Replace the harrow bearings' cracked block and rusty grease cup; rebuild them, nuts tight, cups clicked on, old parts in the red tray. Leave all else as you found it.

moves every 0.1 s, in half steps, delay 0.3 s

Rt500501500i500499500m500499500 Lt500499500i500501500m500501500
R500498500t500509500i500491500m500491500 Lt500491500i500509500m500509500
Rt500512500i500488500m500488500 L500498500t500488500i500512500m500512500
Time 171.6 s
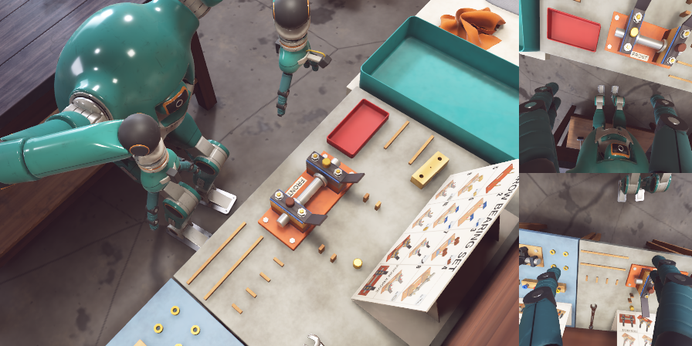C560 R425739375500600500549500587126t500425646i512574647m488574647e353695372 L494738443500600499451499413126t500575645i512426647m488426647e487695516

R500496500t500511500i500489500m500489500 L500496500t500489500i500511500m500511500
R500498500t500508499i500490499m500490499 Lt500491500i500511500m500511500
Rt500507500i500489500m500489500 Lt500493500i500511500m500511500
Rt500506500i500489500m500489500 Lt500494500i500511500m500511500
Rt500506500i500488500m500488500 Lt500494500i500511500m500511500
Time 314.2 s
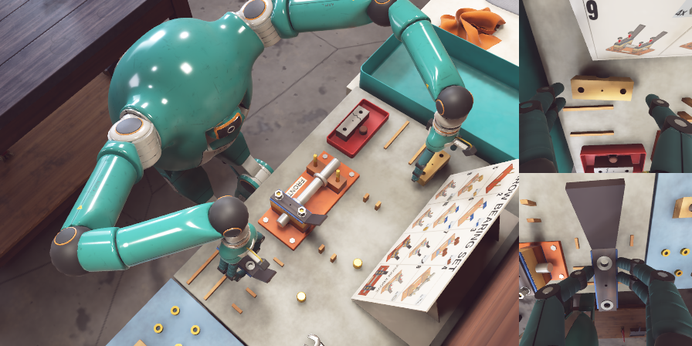C560 R461768349499600498435498424030t500476645i512523646m488523646e388720338 L577787418500600500427499432118t500568646i512434647m488433647e549724487

L501496504
hold
L501496502
L503498501
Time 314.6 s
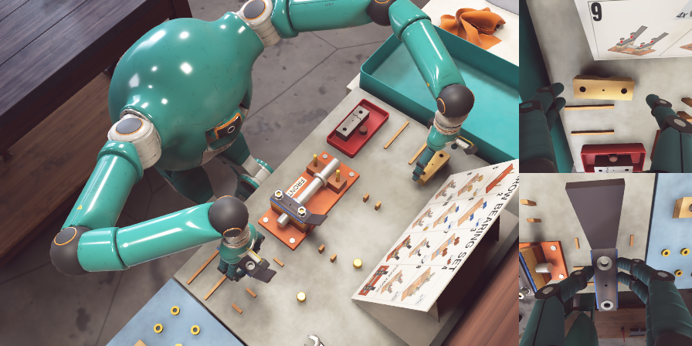C560 R461768349499600498435498424030t500476645i512523646m488523646e388720338 L577786419500600500427499432118t500568646i512433647m488433647e549724487

L503498501
L501498502
L501496504
hold
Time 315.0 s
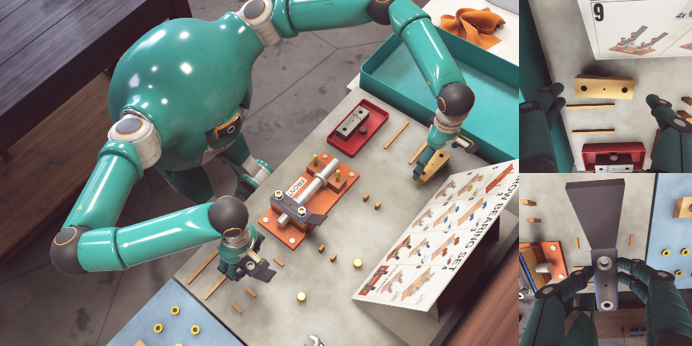C560 R461768349499600498435498424030t500476645i512523646m488523646e388720338 L578786419500600500427499432118t500568646i512433647m488433647e549724488

L501498502500498500500
hold
L500500500
hold
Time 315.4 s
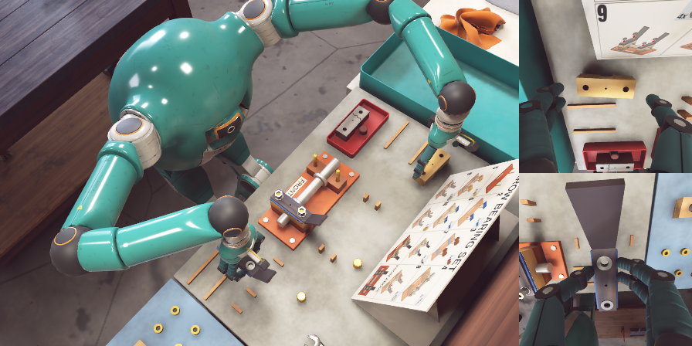C560 R461768349499600498435498424030t500476645i512523646m488523646e388720338 L578785419500600500427499431118t500568646i512433647m488433647e549724488

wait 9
L500516500t500499500
L498532501
L498538501
L500532500
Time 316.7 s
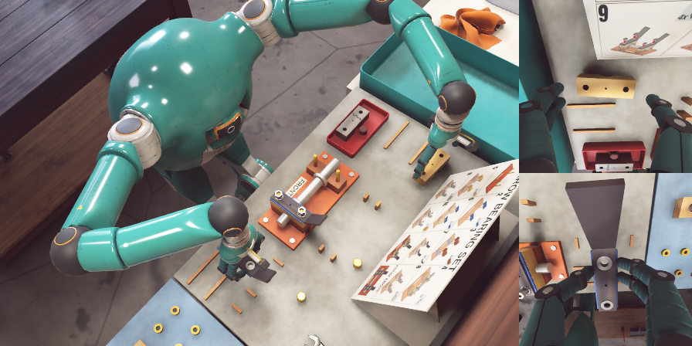C560 R461768349499600498435498424030t500476645i512523646m488523646e388720338 L578785419500600500428499431118t500568646i512433647m488433647e549724488

L500528500
L500522500500502500500
L500512500
hold
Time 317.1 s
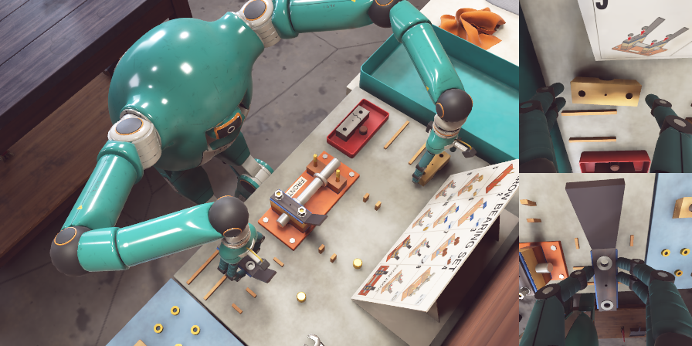C560 R461768349499600498435498424030t500476645i512523646m488523646e388720338 L578793419500600500428500431117t500567646i512433647m488433647e550727488

hold
Lt500496500i500504500m500504500
Lt500495500i500505500m500505500
Li500505500
Lt500497500i500505500m500504500
Li500505500m500504500
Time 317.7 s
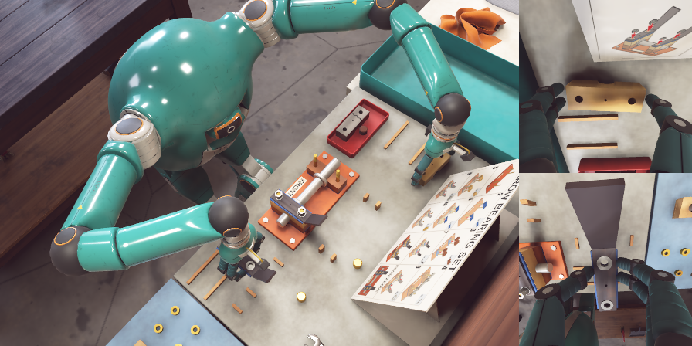C560 R461768349499600498435498424030t500476645i512523646m488523646e388720338 L578795419500600500427500432113t500566646i512435647m488435647e550728488

Lt500498500i500505500m500504500
Lt500498500i500505500m500504500
Lt500497500i500501500m500504500
Lt500502500m500505500
Lt500498500i500503500m500502500
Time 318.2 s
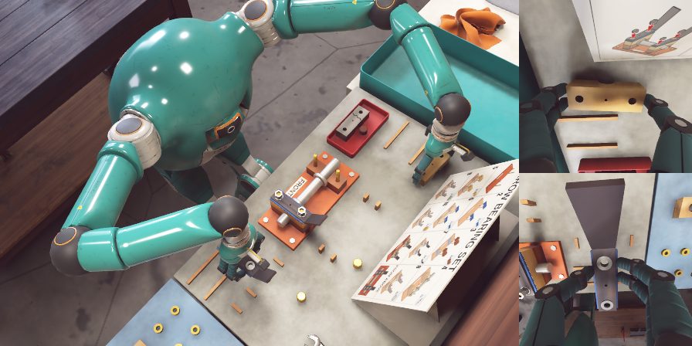C560 R461768349499600498435498424030t500476645i512523646m488523646e388720338 L578795419500600500427500432102t500561646i512443646m488442647e550728488

Lt500490501i500509501m500506501
Lt500482501i500513501m500510501
L500498500t500480501i500514501m500513501
L500488500t500480501i500516501m500515501
L500474500
L500470500e495480497
L500472500
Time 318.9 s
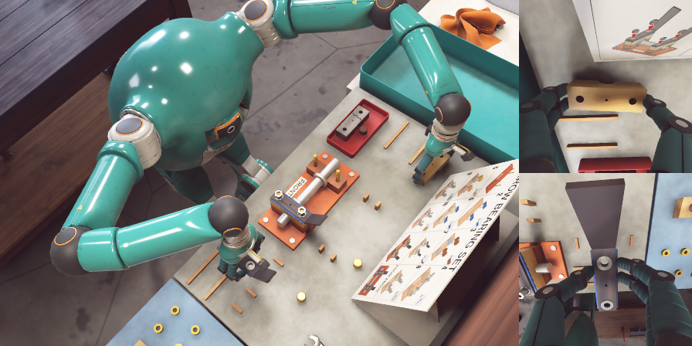C560 R461768349499600498435498424030t500476645i512523646m488523646e388720338 L578794419500600500427500432099t500559645i512444646m488444647e550728488

hold
L500494500
Rt500523491i500482494
hold
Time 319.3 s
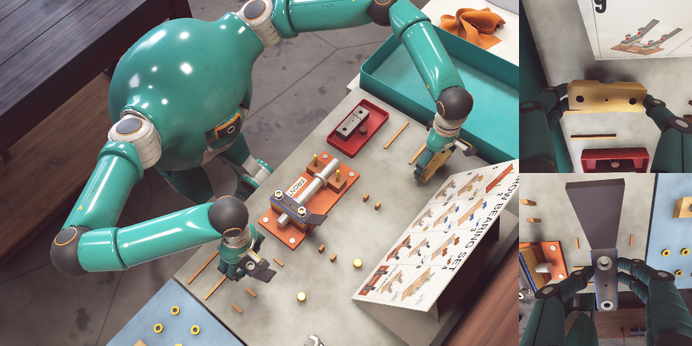C560 R461768349499600498435498424030t500476645i512523646m488523646e388720338 L578789419500600500427499432099t500560645i512444646m488444647e549725488

L498496501
L487484500500508500500
L472470497500518500500
L446466495500534500500
L422470493500548500500
L406470491500558500500
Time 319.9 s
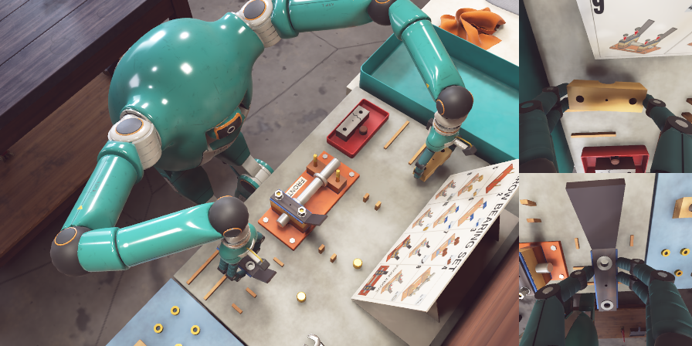C560 R461768349499600498435498424030t500476645i512523646m488523646e388720338 L576787419500600500424500435099t500560645i512444646m488444647e549723489

L402470491500562500500
L399470489501564502500
L402470491501562502500e491476491
L402468491501562502500
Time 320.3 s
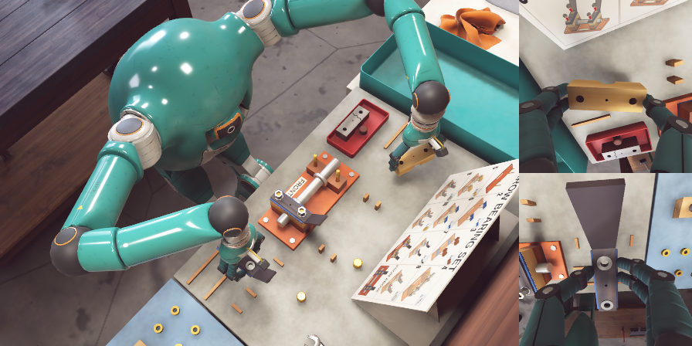C560 R461768349499600498435498424030t500476645i512523646m488523646e388720338 L558780418500600500406500467099t500560645i512444646m488444647e548718492

L399468489501562502500
L400472491501562502500
L402470491501562502500
L408472491501558502500e484480470
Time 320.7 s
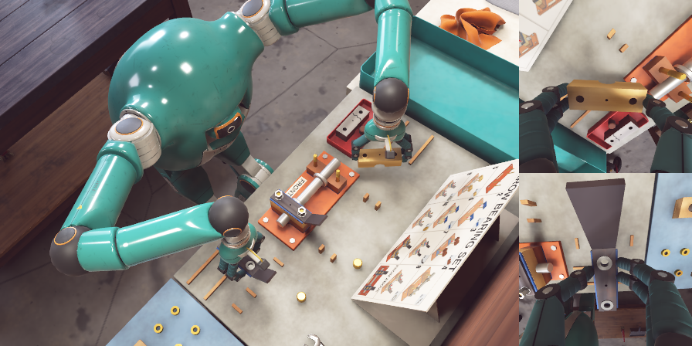C560 R461768349499600498435498424030t500476645i512523646m488523646e388719338 L537774416500600500401500514099t500560645i512444647m488444647e546714489

L422478493501550502500
L444494496500536500500
L465508497500522500500
L485510499
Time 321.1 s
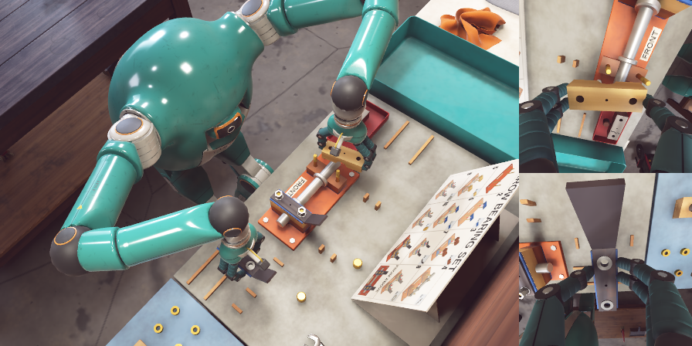C560 R461769349499600498435498424030t500476645i512523646m488523646e388720338 L516768414500600500417500555099t500560645i512444647m488444647e542710483

hold
hold
L501508502499500503500
L501516502
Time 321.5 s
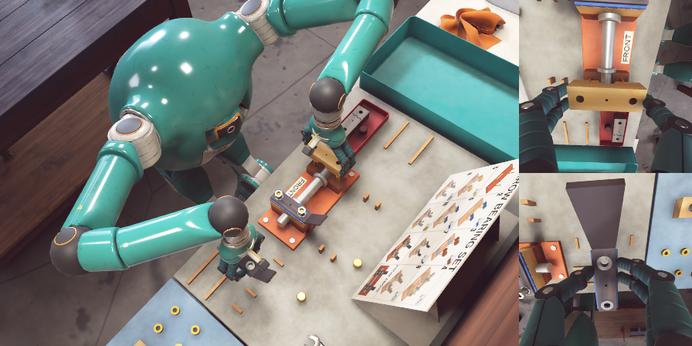C560 R461768349499600498435498424030t500476645i512523646m488523646e388720338 L510769414501600501425500567099t500560645i512444647m488444647e542711480

L502516499
L500512500
L500510500
L501510502
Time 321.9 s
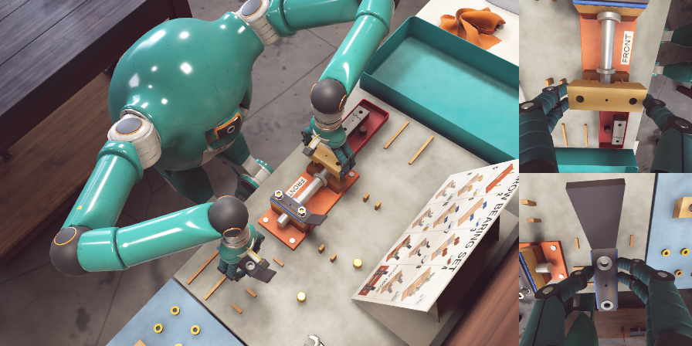C560 R461768349499600498435498424030t500476645i512523646m488523646e388720338 L510771414499600500425500567099t500560645i512444647m488444647e543712481

hold
hold
hold
L500516500
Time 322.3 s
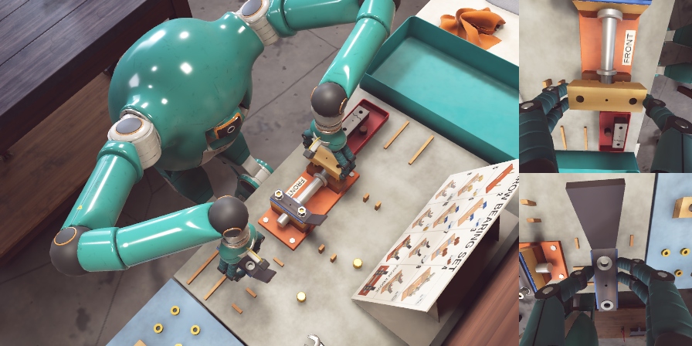C560 R461768349499600498435498424030t500476645i512523646m488523646e388720338 L510773414500600500425500567099t500560645i512444647m488444647e543713481

L500534500
L498542501
L498538501e502510493
L500530500
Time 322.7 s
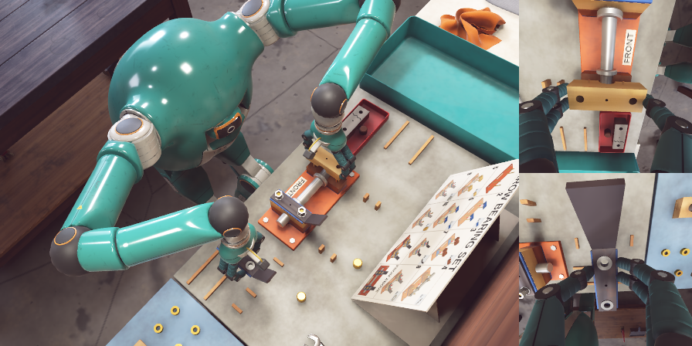C560 R461768349499600498435498424030t500476645i512523646m488523646e388720338 L510776414500600500425500567099t500560645i512444647m488444647e544715480

L500522500
L498514501
hold
hold
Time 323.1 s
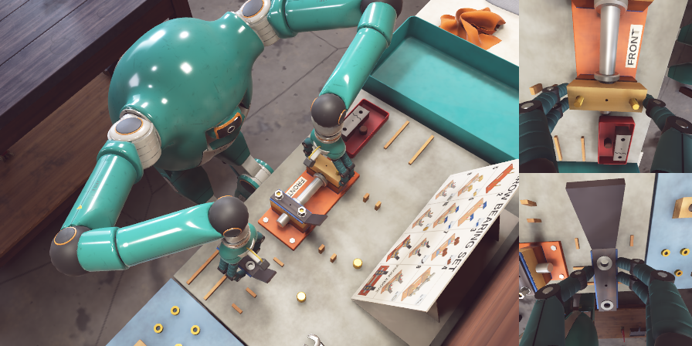C560 R461768349499600498435498424030t500476645i512523646m488523646e388719338 L510783414500600500425500567099t500560645i512444647m488444647e544717479

R514498516 Lt500490501i500508501m500507501
R529498535 L500500500t500501500i500501500m500501500
R536498545e545488502 Lt500502500i500499500m500499500
R537500549e547488503 L500496500t500503500i500497500m500497500
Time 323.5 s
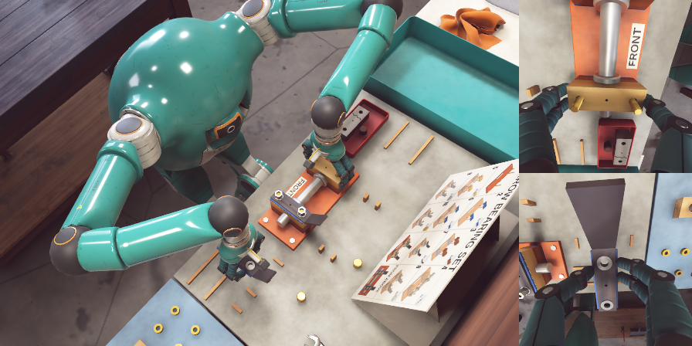C560 R462768349499600498435498424030t500476645i512523646m488523646e389719338 L510784414500600500425500566099t500560645i512444646m488444647e544717479

R537500549e550490504 L500482500t500503500i500496500m500496500
R540498550e553490506 L501466502t500506500i500492500m500492500
R539498548 L507456508t500504500
R537498549 L515452520
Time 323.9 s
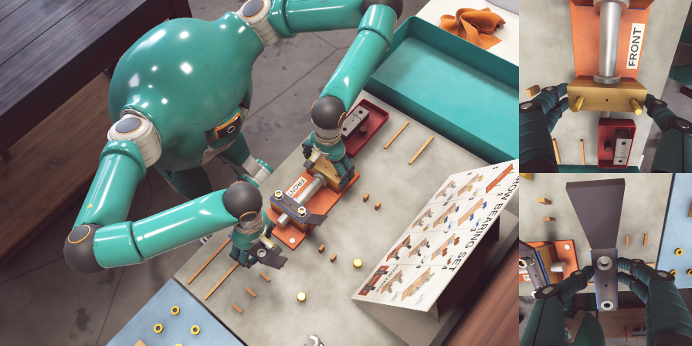C560 R469769359499600498435498424030t500476645i512523646m488523646e399717338 L510784414500600500425500567104t500563645i512442646m488442647e544717479

R537500549 L529460543
R540500550499500498500 L542464564
R540500550 L553466577t500499500e508488592
R539498548 L558464584
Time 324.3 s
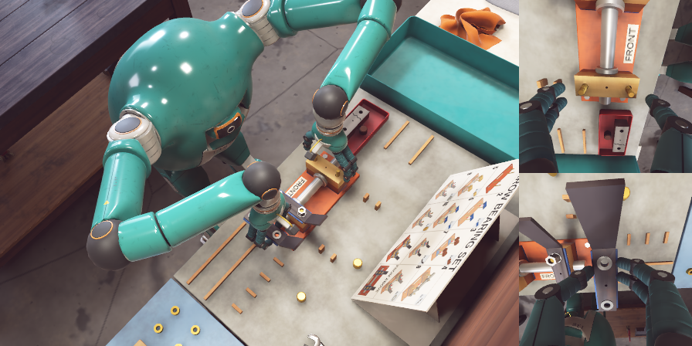C560 R478769369499600498435498424030t500476645i512523646m488523646e411716340 L512774417500600500425500567116t500567645i512435647m488435647e545713486

R537498549 L558462586
R537500549e553490525 L556466585502500499500
R539500548e551488527 L553468575
R539500546 L544472563
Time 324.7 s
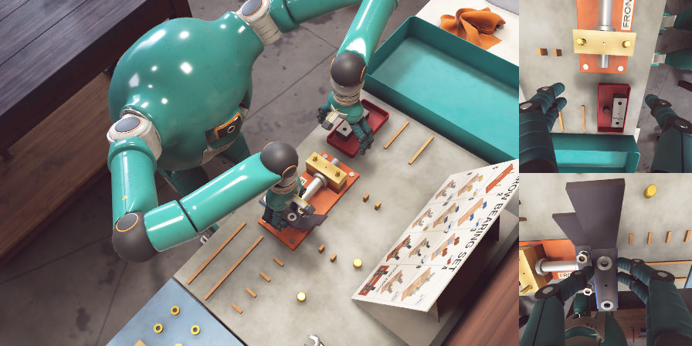C560 R486769380499600498435498424030t500476645i512523646m488523646e423715343 L524767434499600499425500567115t500567645i512435647m488435647e546712508

R539500546499500498500 L532478546
R539500548 L521488531
R539498548 L510494516
R537498549
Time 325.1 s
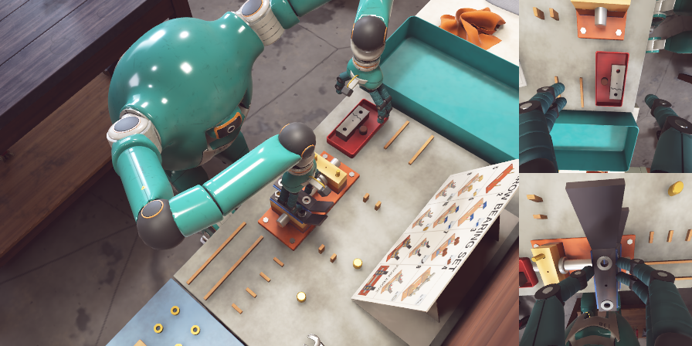C560 R495770390499600498435498424030t500476645i512523646m488523646e434713349 L535760449500600500425500567115t500566645i512435647m488435647e545714523

R537498549
R537500549
R539504546e541496541
R536508545499500498500
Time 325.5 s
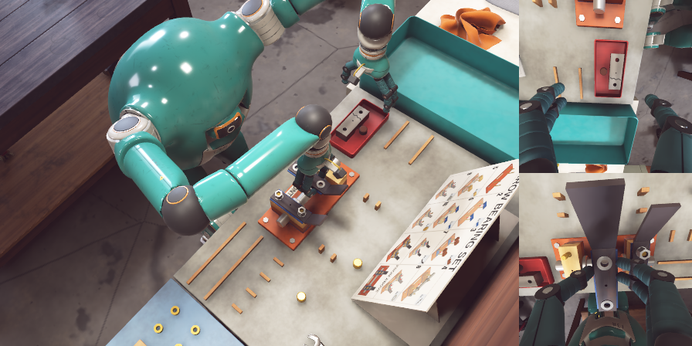C560 R503770401500600497435498424030t500476645i512523646m488523646e445713356 L537759452500600500426500567115t500566645i512435646m488435647e544714525

R526520533
R515532520
R506524506
hold
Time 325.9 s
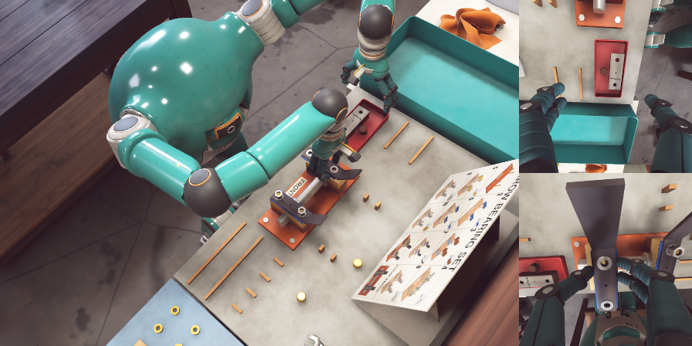C560 R511772411500600497435498424030t500476645i512523646m488523646e453714364 L537759452500600500425500567115t500566645i512435647m488435647e544714525

R500498500
hold
hold
R500500500
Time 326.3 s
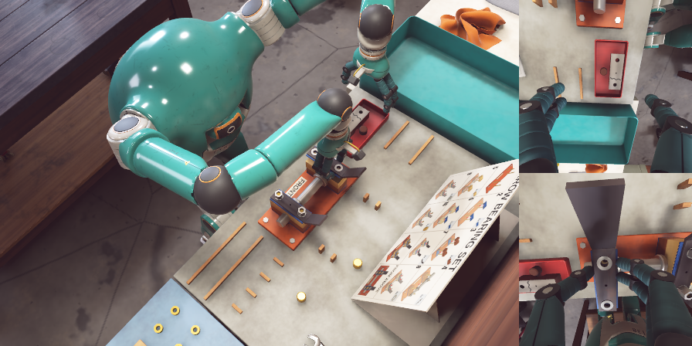C560 R513776412501600497435498424030t500476645i512523646m488523646e455715365 L536759452500600500425500567115t500566645i512435646m488435647e544714525

R498504501499500498500
R498506501
R499504498
R500504500
R500504500
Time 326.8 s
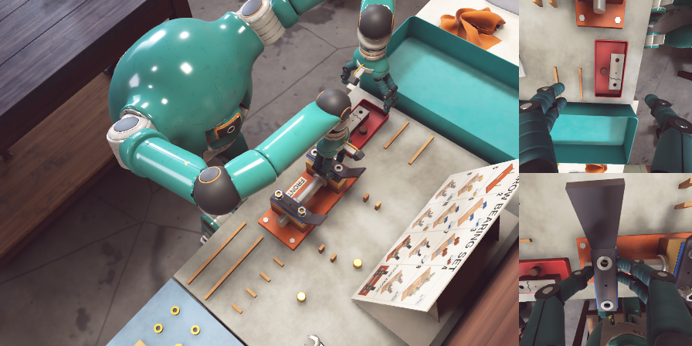C560 R512777412502600497435499424030t500476645i512523646m488523646e454716364 L537759452500600500425500567115t500566645i512435647m488435647e544714525

hold
hold
hold
R500502500
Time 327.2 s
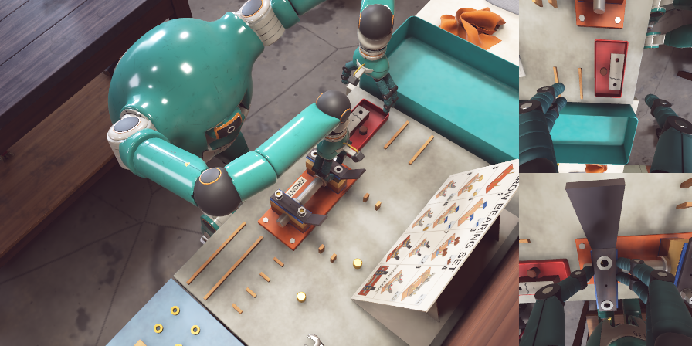C560 R513778412501600497435499424030t500476645i512523646m488523646e455716364 L537759452500600500425500567115t500566645i512435647m488435647e544714525

R500506500
R500510500
R500510500
R500508500
R500508500
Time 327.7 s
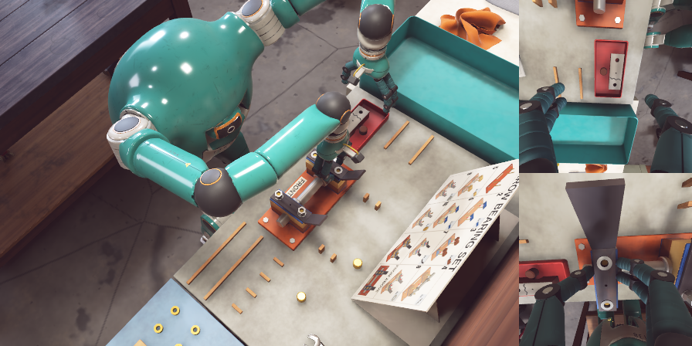C560 R513780412501600497435499424030t500476645i512523646m488523646e455717364 L537759452500600500425500567115t500566645i512435647m488435647e544714525

R500508500
R500508500
R500504500
hold
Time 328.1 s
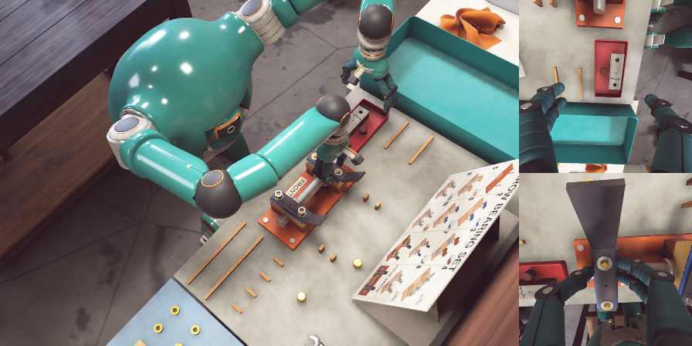C560 R513782412502600497435499424030t500476645i512523646m488523646e455718364 L537759452500600500425500567115t500566645i512435647m488435647e544714525

R500500500
hold
R500502500t500518494i500487496m500486495
Rt500506499i500495499m500495499
Rt500499500i500501500m500501500
Rt500498500i500502500m500502500
